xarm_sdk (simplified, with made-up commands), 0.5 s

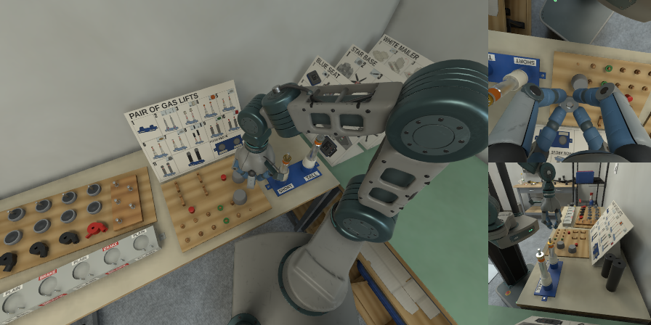R 343 141 198, -1 0 -100, 17 99 0, 23, tips 0 -20 157, 20 0 157, 0 22 157, -21 0 157. Base. Head 1 57. Camera 10 164 787, 55 1 -84, 2 -100 0
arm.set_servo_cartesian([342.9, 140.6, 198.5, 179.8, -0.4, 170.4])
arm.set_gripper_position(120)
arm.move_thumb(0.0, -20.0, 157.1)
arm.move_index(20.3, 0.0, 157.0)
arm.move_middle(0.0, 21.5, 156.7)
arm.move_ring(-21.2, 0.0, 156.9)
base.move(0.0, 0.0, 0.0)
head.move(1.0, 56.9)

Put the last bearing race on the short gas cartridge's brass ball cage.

arm.set_servo_cartesian([412.0, 44.6, 246.6, 180.2, -0.2, 170.3])
arm.set_gripper_position(41)
arm.move_thumb(0.0, -15.9, 155.5)
arm.move_index(14.2, 0.0, 154.2)
arm.move_middle(0.0, 16.4, 154.6)
arm.move_ring(-15.1, 0.0, 154.1)
head.move(0.9, 56.9)
